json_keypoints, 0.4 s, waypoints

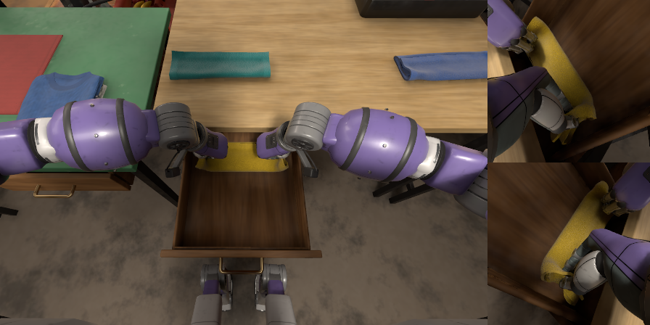R 417 -100 738, 27 -40 -88, 11 92 -38, 5, tips 15 35 125, 20 54 126, 3 54 125, -12 48 122. L 416 110 738, 26 41 -88, -12 91 39, 5, tips 15 -32 125, 17 -52 126, 4 -52 127, -12 -47 122. Base. Head 0 66. Camera 148 0 1285, 41 0 -91, 0 -100 0
{"right": {"points": [384.5, -52.3, 843.5, 415.4, -111.6, 743.2, 418.3, -89.1, 733.8], "thumb": [15.0, 34.6, 124.8], "index": [20.5, 54.1, 125.7], "middle": [3.1, 54.2, 125.3], "ring": [-12.4, 47.7, 122.0]}, "left": {"points": [384.4, 61.0, 843.1, 414.4, 121.3, 743.0, 417.4, 98.2, 733.1], "thumb": [14.7, -32.0, 125.1], "index": [16.7, -52.2, 125.9], "middle": [4.5, -52.3, 126.5], "ring": [-12.2, -47.4, 121.9]}, "base": [0.0, 0.0, 0.000], "head": [0.001, 1.151]}

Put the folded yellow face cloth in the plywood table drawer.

{"right": {"points": [391.4, -52.2, 835.5, 422.6, -109.6, 734.3, 424.9, -91.3, 726.6], "thumb": [17.0, 58.6, 115.1], "index": [20.1, 40.9, 120.2], "middle": [4.5, 47.1, 122.2], "ring": [-12.7, 47.3, 121.5]}, "left": {"points": [391.5, 61.3, 835.5, 421.9, 119.4, 734.5, 424.3, 101.1, 726.7], "thumb": [17.6, -57.1, 115.7], "index": [19.3, -36.1, 119.5], "middle": [4.7, -42.5, 121.6], "ring": [-12.9, -47.5, 121.2]}, "base": [0.0, -0.1, 0.000]}
